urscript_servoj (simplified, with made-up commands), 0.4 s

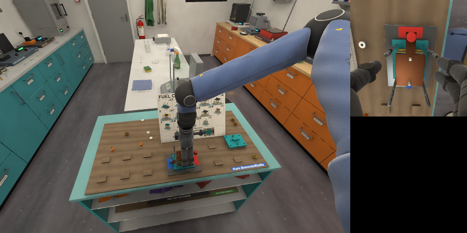R joints 104 27 -119 126 -66 -3 2, 574 -87 103, 0 -2 -100, -100 -6 0, 101, tips 0 -63 176, 15 61 178, -15 61 178. Torso joints 773. Base. Head -4 42. Camera 141 -10 755, 74 -4 -67, -6 -100 0
servoj([1.8191, 0.4754, -2.0739, 2.1967, -1.1499, -0.0465, 0.0301])
rq_move(85)
set_thumb([0.000, -0.063, 0.176])
set_index([0.015, 0.061, 0.178])
set_middle([-0.015, 0.061, 0.178])
set_torso([0.773])
set_base([0.000, 0.000, 0.0000])
set_head([-0.0632, 0.7327])

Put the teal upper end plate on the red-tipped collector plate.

servoj([1.8959, 0.5218, -2.0364, 2.2273, -1.1862, 0.0390, 0.0209])
rq_move(84)
set_index([0.015, 0.062, 0.178])
set_middle([-0.015, 0.062, 0.178])
set_base([0.000, 0.000, 0.0002])
set_head([-0.0657, 0.7327])
